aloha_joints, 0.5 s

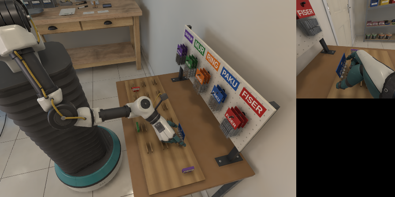R joints -2 30 75 -27 -56 144, 424 -585 72, 67 -23 -71, -34 -94 0, 60, tips 15 -4 124, 15 97 126, 6 44 74, -10 40 66, -21 39 60. Torso joints 450. Base. Camera 89 -840 716, 38 59 -71, 84 -55 -1
[-0.039, 0.524, 1.311, -0.475, -0.976, 2.518, 0.62, 0.015, -0.004, 0.124, 0.015, 0.097, 0.126, 0.006, 0.044, 0.074, -0.010, 0.040, 0.066, -0.021, 0.039, 0.060, 0.450, 0.000, 0.000, 0.000]

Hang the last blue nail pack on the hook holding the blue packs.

[-0.041, 0.524, 1.310, -0.475, -0.975, 2.520, 0.39, 0.015, 0.010, 0.125, 0.015, 0.082, 0.126, 0.006, 0.044, 0.074, -0.010, 0.040, 0.065, -0.021, 0.039, 0.059, 0.450, 0.000, 0.000, 0.000]
